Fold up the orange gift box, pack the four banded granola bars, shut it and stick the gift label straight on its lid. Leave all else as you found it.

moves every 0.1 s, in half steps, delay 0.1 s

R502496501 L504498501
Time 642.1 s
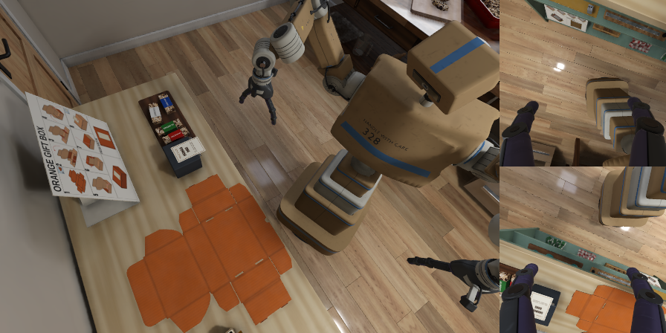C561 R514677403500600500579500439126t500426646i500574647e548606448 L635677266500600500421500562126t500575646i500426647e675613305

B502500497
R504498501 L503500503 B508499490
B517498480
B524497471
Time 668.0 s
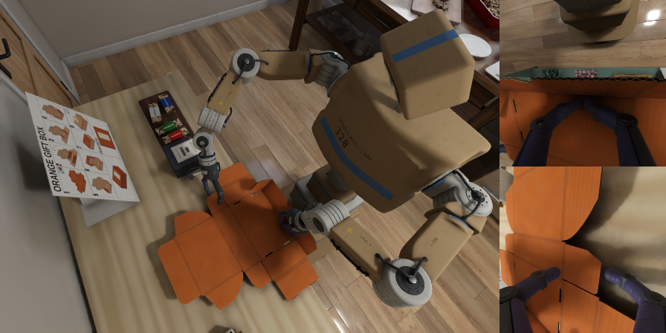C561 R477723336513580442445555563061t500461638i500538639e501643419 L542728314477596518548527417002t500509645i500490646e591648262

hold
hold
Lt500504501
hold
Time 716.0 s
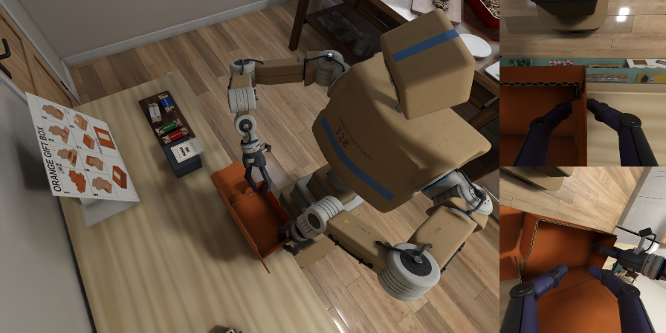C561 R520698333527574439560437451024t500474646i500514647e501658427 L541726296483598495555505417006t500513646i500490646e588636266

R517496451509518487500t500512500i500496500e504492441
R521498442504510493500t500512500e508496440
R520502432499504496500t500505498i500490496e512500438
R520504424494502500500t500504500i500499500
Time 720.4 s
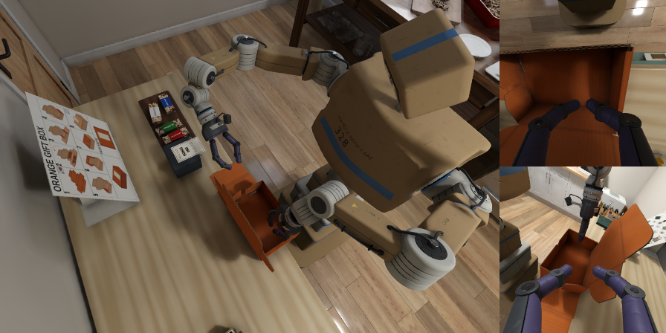C561 R490675351553547430430477432029t500477646i500522647e501639434 L527712308474596505552519416002t500510645i500491645e587628272

R445434460519530451500e516450387 L488586508507502509500t500494498i500509496
R453432437518532455500e520476380 L499568498t500501501i500499501
R462436432515530458500 L505550496t500494498i500509497
R495468439509516474500 L505536496501500502500t500502501i500497502
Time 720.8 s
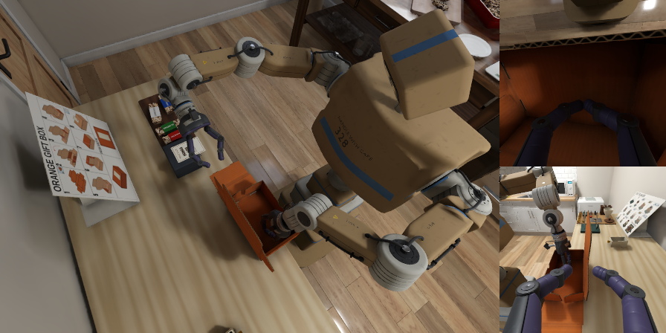C561 R478661340551538423415512449029t500477646i500522647e505632411 L525727308471595509550523416000t500508644i500495644e585638271

R526500445 L505528496t500497499i500505498
R538516445 L506528498t500505504i500496502
R539520447500500500500 Lt500508505i500499501
R537518448 Lt500504503i500507498
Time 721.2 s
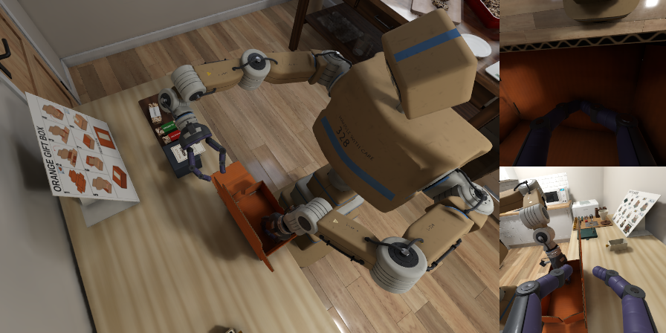C561 R484662329552537423414516451029t500477646i500522647e507634403 L526728307469595509550524417000t500504642i500491645e585640270

R534514453t500506500i500495500e516512460 Lt500499500i500515494
R523508471 Lt500496499i500519492
Rt500506500i500495500 Lt500495498i500521490
Rt500506500i500495500 Lt500494498i500522490
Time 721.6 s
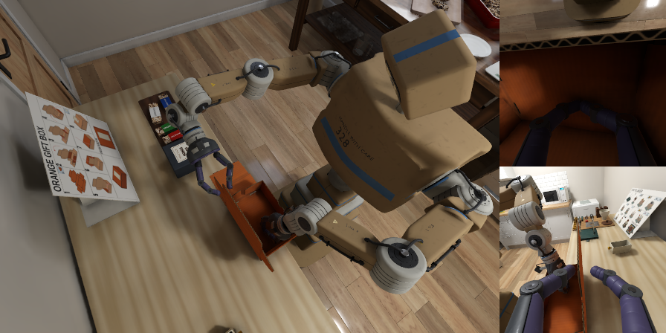C561 R488665322552538423415517451018t500483646i500518647e509636398 L525728308469595509550524417000t500503641i500492644e585640270

Rt500506500i500495500 Li500522490
Rt500506500i500495500
Rt500506500i500495500 Lt500494498
Rt500506500i500495500
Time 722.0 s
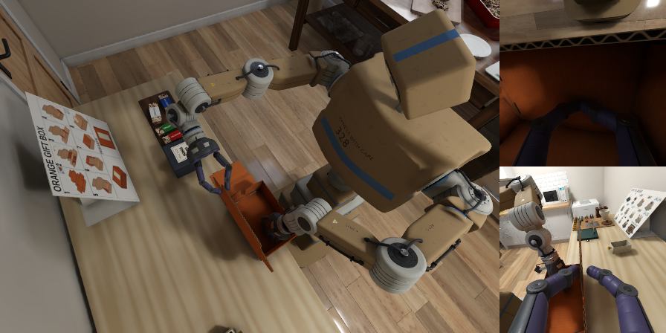C561 R488665322552538423415516451005t500490647i500512647e509636398 L525728308469595509550524417000t500503641i500492644e585640270

Rt500505500i500494500
Rt500502500i500494500
Rt500505497i500494497
Rt500512494i500485492
Rt500518490i500477486
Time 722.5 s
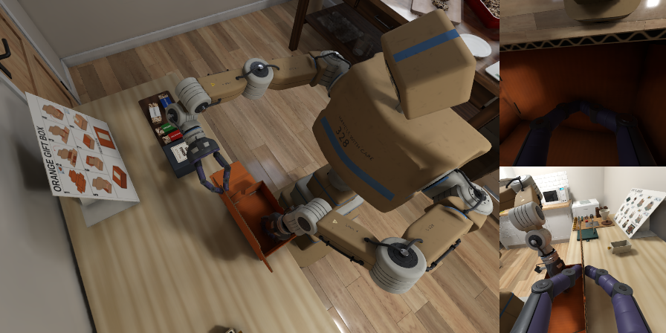C561 R488665322552538423415516451000t500493647i500509647e509635398 L525728308469595509550524417000t500503641i500492644e585640270

Rt500518490i500476486
Ri500476486
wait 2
R513498509487490520500
R521498515472480541500
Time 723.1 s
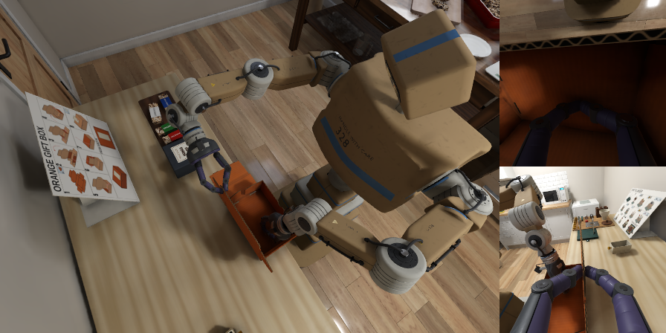C561 R489665322552538423415510448000t500494646i500508646e509635398 L525728308469595509550525417000t500503641i500492644e585640270

R524498518466476549500
R525500516468476547500e490506522
R525502516470478542500e474526549
R523504514474478541500e466540572
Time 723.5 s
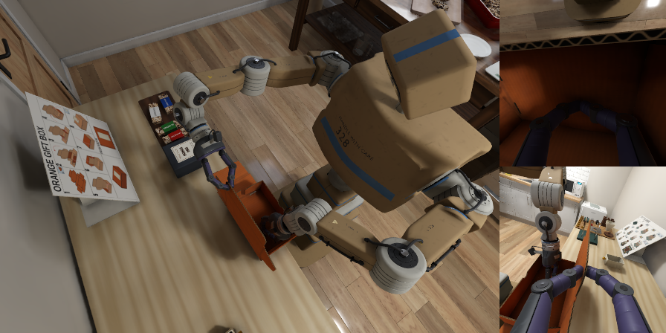C561 R493665325552537423429468437000t500495646i500508646e506637405 L525728308469595509550525417000t500503641i500492644e585640270

R519504515473480543500e473550574
R521508515470478546500e479544571
R521514515468476547500e485530565
R521520515468474549500
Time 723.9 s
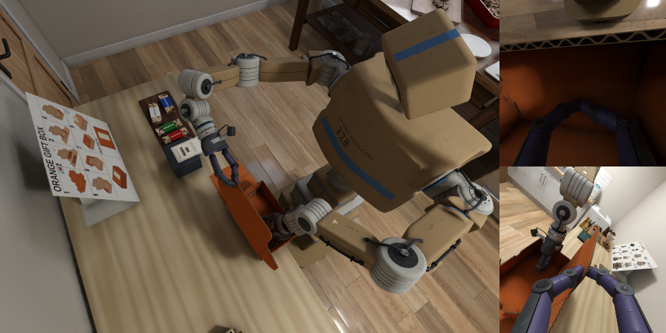C561 R497666328551537423456434439000t500495646i500510646e501646420 L525728308469595509550525417000t500503641i500492644e585640270

R518528512468476549500
R514534506468476549500
R512538505470476548500t500515492i500472486
R507536504471476546500
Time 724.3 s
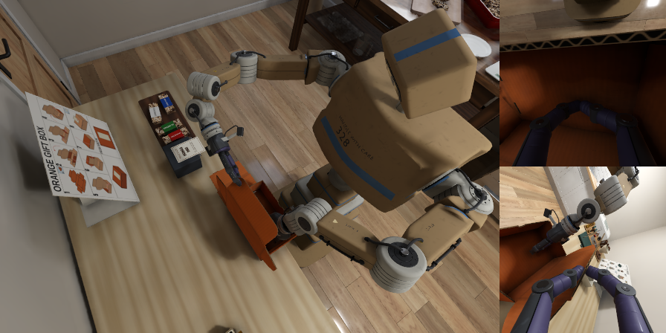C561 R499671330551537422493412453000t500495646i500511647e500650427 L525728308469595509550524417000t500503641i500492644e585640270

R507534502470476546500
R504534501470476546500
R502528499477480538500
R502516499489490520500
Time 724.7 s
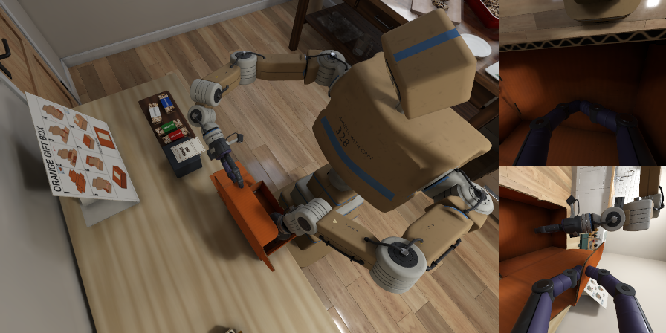C561 R500677330552537423528407475000t500495646i500510646e500652429 L525728308469595509550524417000t500503641i500492644e585640270

Rt500509496i500484493
Rt500501500i500499500
R504502501502498501500t500498500i500502500
Rt500496500i500504500
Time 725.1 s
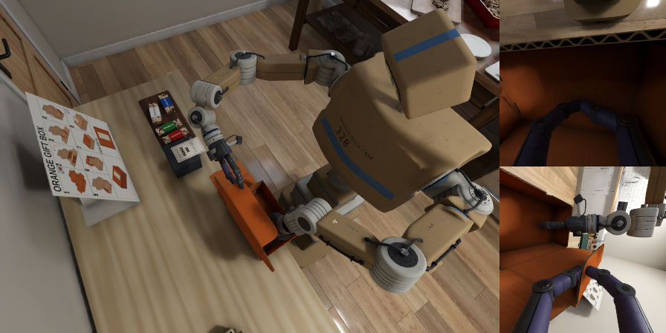C561 R499677330551537423531408477002t500494646i500512647e500652429 L525728308469595509550524417000t500503641i500492644e585640270

Rt500488499i500508499
Rt500489500i500508499
Ri500506499
Ri500503500
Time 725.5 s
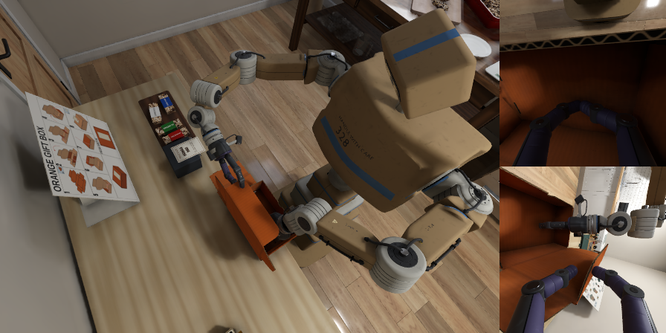C561 R499678330551538423531408476024t500482646i500523646e500652429 L525728308469595509550524417000t500503641i500492644e585640270

R496498516
R477490557i500498500
R468494590503508489500t500486500i500511499
R477514600510526470500t500483500i500516499
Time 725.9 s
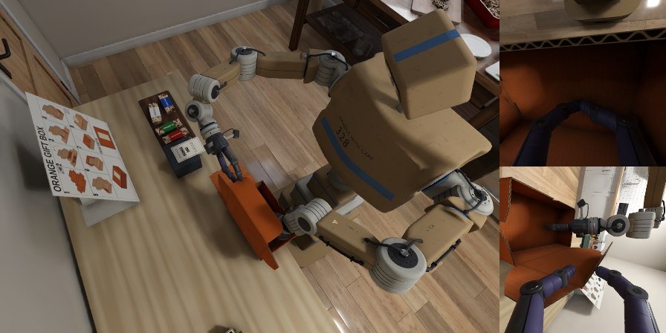C561 R495677341551537422528407474032t500478646i500527647e501651437 L525728308469595509550525417000t500503641i500492644e585640270

R489536599518540453500t500486500i500511500
R497552599521548442500i500502500e544562627
R503562591520550440500i500497500
R510570580522550440500
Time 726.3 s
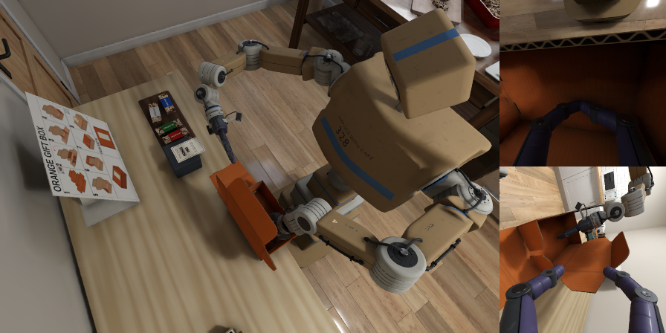C561 R493688362535532412479411460055t500465646i500537646e511664464 L525728308469595509550524417000t500503641i500492644e585640270

R518576570522550440500
R524584562522552440500
R529590556520552440500
R530594556522552438500
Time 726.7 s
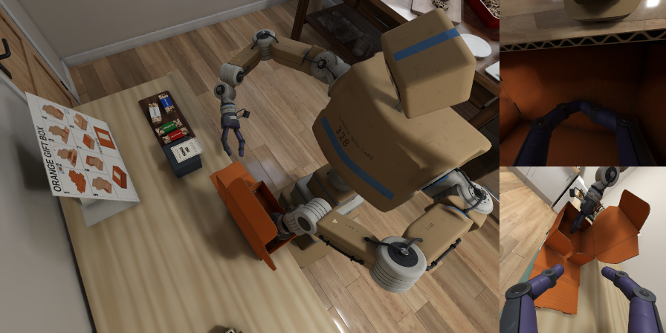C561 R497706375515535408430438465054t500464646i500535646e524664482 L525728308469595509550524417000t500503641i500492644e585640270

R532594555522552438500
R531590551520550440500
R524572541518540453500
R514540521511522474500
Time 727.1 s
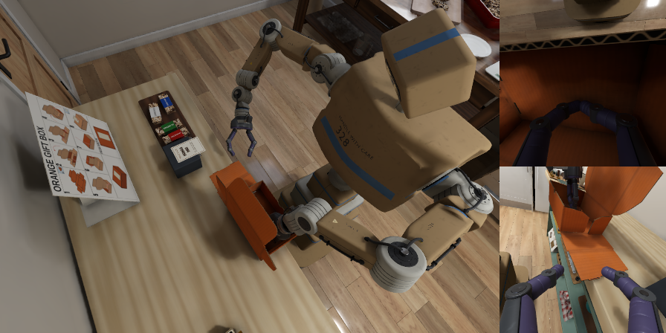C561 R502725387499546411403478490054t500464646i500535646e530660488 L525728308469595509550524417000t500503641i500492644e585640270

R505508505
hold
hold
hold
hold
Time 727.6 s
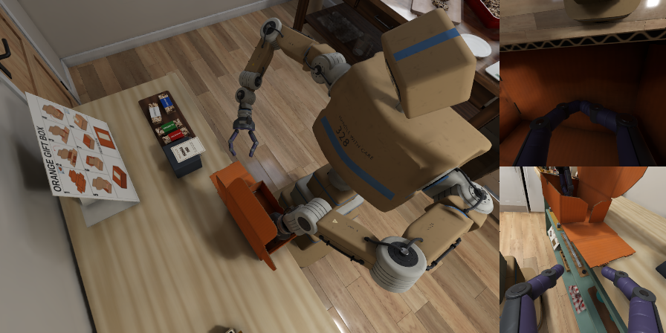C561 R503726387499547412402482492054t500464646i500535646e530660488 L525728308469595509550524417000t500503641i500492644e585640270

R501496496
hold
hold
hold
R503528497
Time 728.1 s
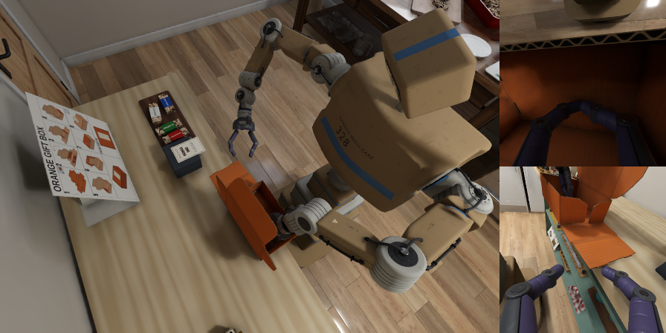C561 R503726387499547412402482492054t500464646i500535646e530660488 L525728308469595509550524417000t500503641i500492644e585640270

R508556491
R518560476
R526546461
R532534453e495546476
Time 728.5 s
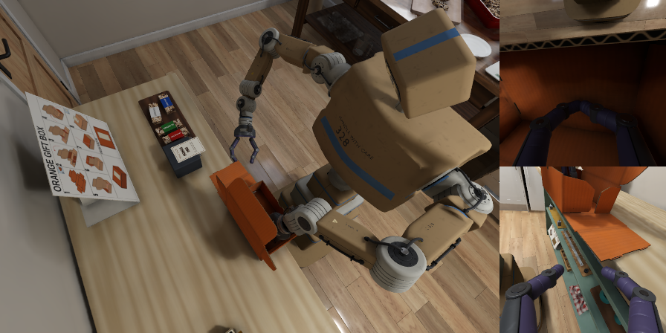C561 R506738382499547412402482491054t500464646i500535646e530672484 L525728308469595509550524417000t500503641i500492644e585640270

R535522448
R537510446
R538502445
R537498446
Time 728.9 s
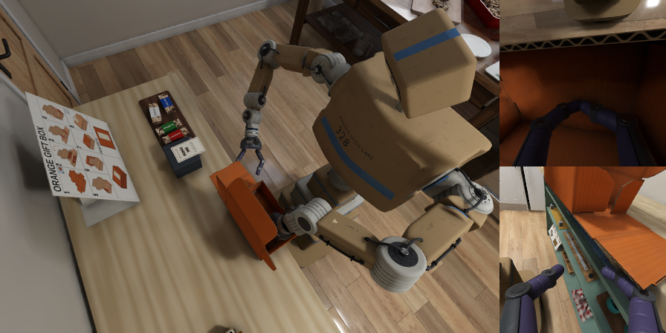C561 R513742371499547412402482492054t500464646i500535646e529680479 L525728308469595509550524417000t500503641i500492644e585640270

R534492451
R520478469
R509464489
R502456499
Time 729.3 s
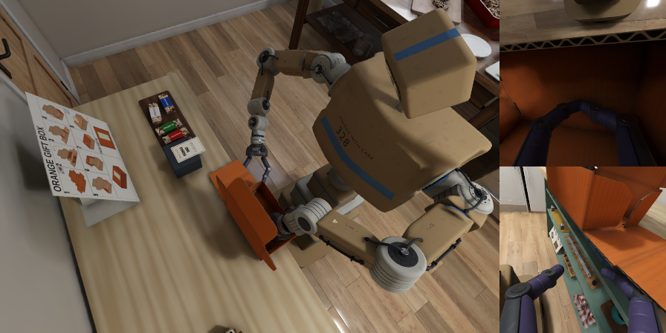C561 R518738364499547412402482492054t500464646i500535646e529683477 L525728308469595509550524417000t500503641i500492644e585640270

R500456500
R497458497498494507500
R491460490496488516500
R486466487494476529500i500500501
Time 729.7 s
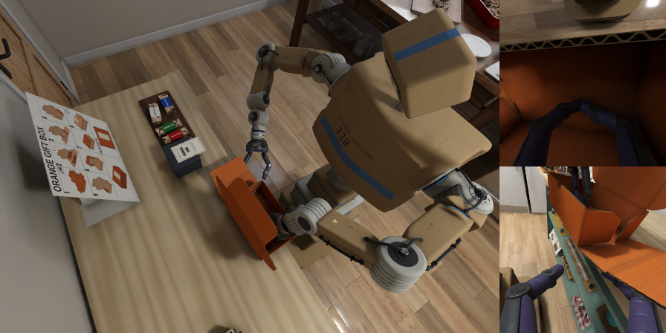C561 R516729363500546411404476488054t500464646i500535646e527679478 L525728308469595509550524417000t500503641i500492644e585640270

R481470485491464542500
R480478487488458547500
R480482489489458549500i500502500
R477480494487458549500i500503500
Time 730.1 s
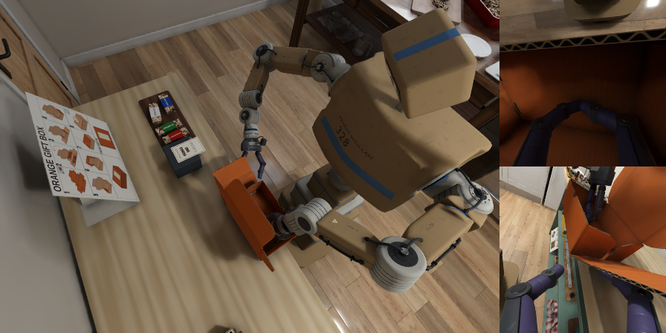C561 R512725361511541409423446466051t500464646i500532647e524678475 L525728308469595509550524417000t500503641i500492644e585640270

R474478495487458549500i500504500
R474476497489458549500
R474476495490458551500i500505500
R475474493490460551500
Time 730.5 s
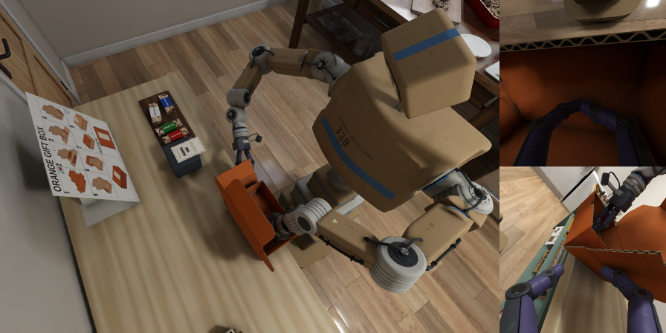C561 R506720361525539411462420454053t500464646i500534647e518676469 L525728308469595509550524417000t500503641i500492644e585640270

R476472490489460549500
R478470490489458549500i500504500
R480470487490458551500
R486470481490458551500e463462452
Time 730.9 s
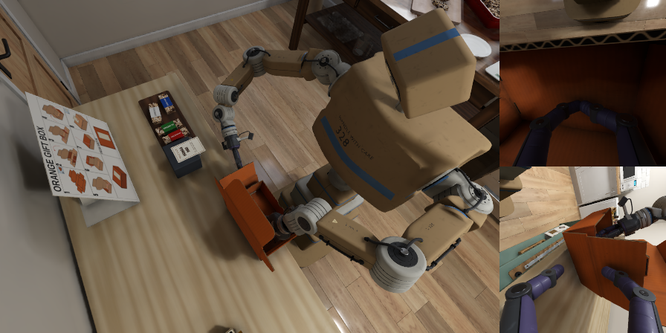C561 R501714359536543417508410457055t500464646i500536646e511672461 L525728308469595509550524417000t500503641i500492644e585640270

R493470475490460546500
R507474465493472533500
R523478456498484521500i500502501
R534484451511494518500
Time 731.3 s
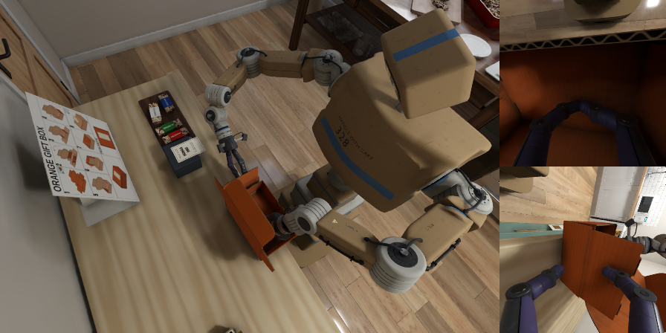C561 R502710352541549423539414466055t500464646i500536647e506666452 L525728308469595509550524417000t500503641i500492644e585640270

R536486452522502519500t500501500i500501500
R531494462528506519500t500505499i500494499
R527502470531508520500t500510498i500488498
R520508476531508522500t500516496i500479495
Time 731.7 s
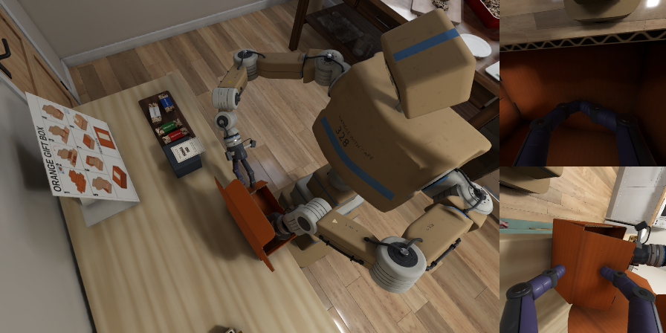C561 R508709344531568433549429450045t500470645i500531646e503662442 L525728308469595509550524417000t500503641i500492644e585640270

R514512484533508522500t500515497i500478495
R512512490533506522500t500513497i500479494
R510514493534506524500t500490503i500511504
R511514495533508522500t500486504i500519506e499452423
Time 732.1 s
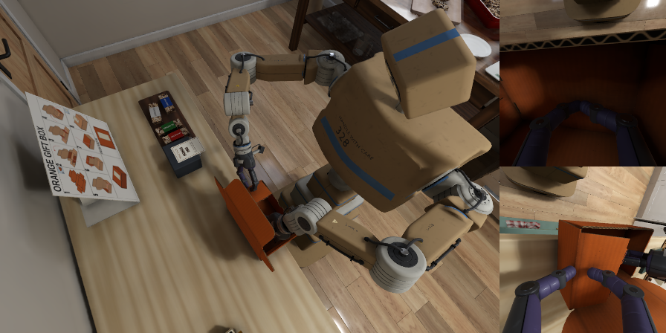C561 R509711342515585450556451433016t500481643i500514642e501655429 L525728308469595509550524417000t500503641i500492644e585640270

R511516495533508522500t500490504i500518507e503436422
R507514496533508522500t500500501i500511504e512430420
R504512501531506520500t500504499i500504502e518438424
R502502501518504513500t500504499i500500501e517460449
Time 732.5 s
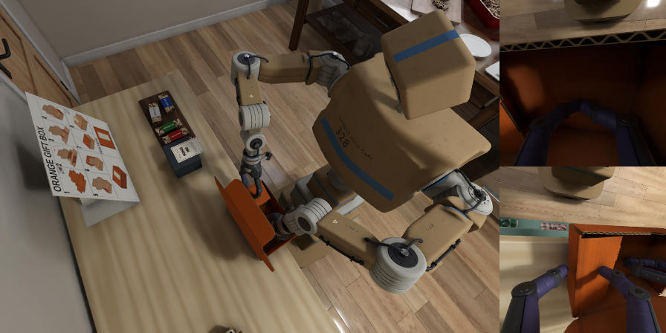C561 R510715342499596471558477422043t500473646i500533648e503641413 L525728308469595509550524417000t500503641i500492644e585640270

R502502501508502506500i500497500
Ri500495500
Ri500493499
Rt500504500i500495498
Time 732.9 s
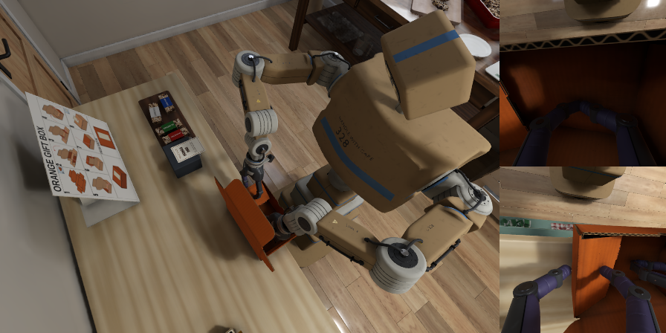C561 R510715342496597475558482421041t500475646i500533649e504639411 L525728308469595509550525417000t500503641i500492644e585640270

R502512501510502505500t500503500i500490497e509494473
R501526502518504512500t500504499i500486496e517486451
R502532501515502510500e517486458
R502534501508502506500t500502499e511494474
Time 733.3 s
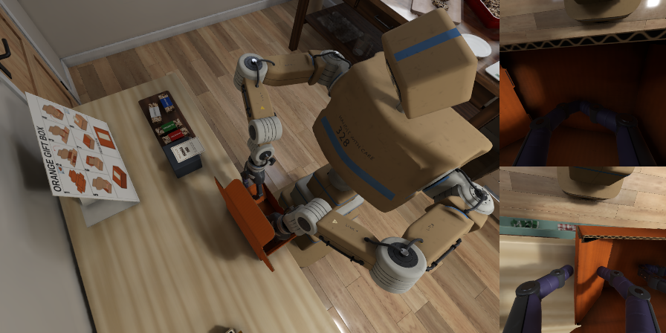C561 R510719342491598483557492419028t500479645i500524645e506637403 L525728308469595510550525417000t500503641i500492644e585640270

R501534502505502503500e507506481
R501532502503500503500t500503499i500494499e506512484
R501520504t500504499i500493499e500514494
Rt500504499i500491498e498510501
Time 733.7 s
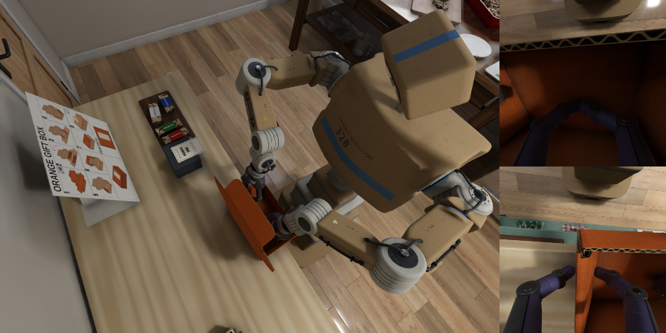C561 R510725342488598486557495418024t500482644i500523645e507638400 L525728308469595510550525417000t500503641i500492644e585640270

R498502507t500503499i500489498
R498502509t500503499i500488497
R498502507502500499500
R498502507
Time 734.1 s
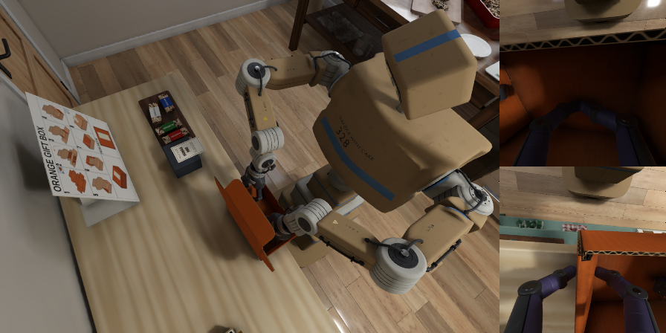C561 R510725342488598485557495418023t500483644i500523645e507638401 L525728308469595510550525417000t500503641i500492644e585640270

hold
hold
hold
hold
R498500507t500507497i500479493
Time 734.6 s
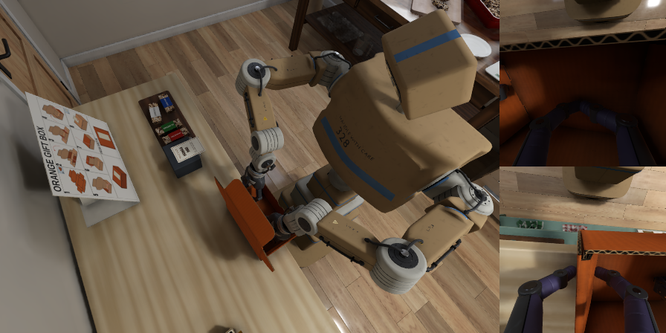C561 R510725342489598486557495418023t500484644i500523645e507638401 L525728308469595510550525417000t500503641i500492644e585640270

R498498507t500509497i500477492
Rt500510497i500475491
Rt500510496i500474490
Rt500510496i500473490
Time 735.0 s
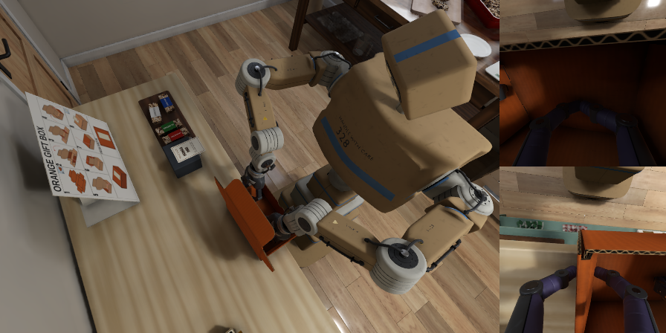C561 R510725343489598486557495418020t500486644i500522645e507638401 L525728308469595510550525417000t500503641i500492644e585640270

Rt500511495i500472489
Rt500512495i500471488
Rt500513494i500470487
Ri500469487
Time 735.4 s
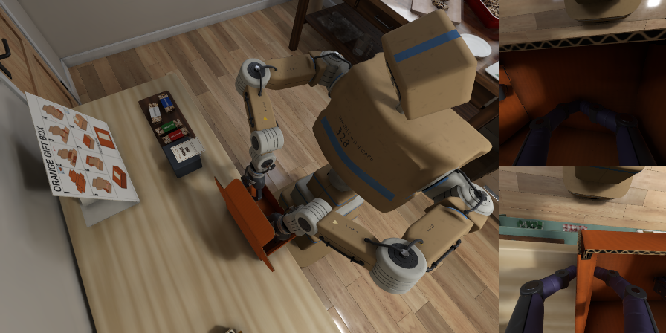C561 R510725342489598486557495418019t500486644i500522645e507638401 L525728308469595510550525417000t500503641i500492644e585640270

R499498504t500514494i500468486
R499494504t500515493i500467485
hold
hold
